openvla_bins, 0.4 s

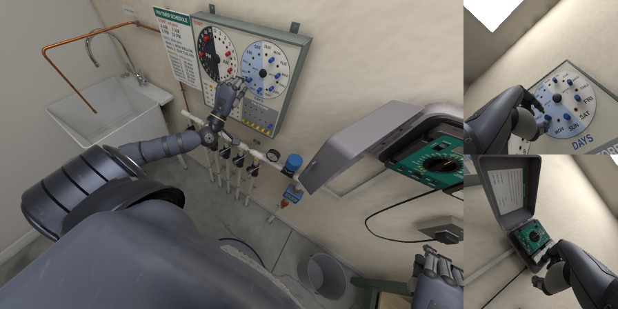R 447 233 363, 65 -38 66, -5 -89 -46, 11, tips 15 28 125, 16 64 125, 6 44 75, -10 40 66, -21 39 60. L 46 -242 545, 60 -66 46, 0 57 82, 10, tips 15 -29 124, 15 -65 126, 6 -43 72, -10 -40 62, -21 -39 58. Base. Head 36 55. Camera 1516, 0 -57 -82

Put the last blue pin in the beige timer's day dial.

128 128 128 128 128 128 28 128 128 128 128 128 128 128 128 128 128 128 128 128 128 128 150 179 150 128 128 128 26 128 128 128 128 128 128 129 128 129 128 128 130 128 128 128 128 128 128 128 128
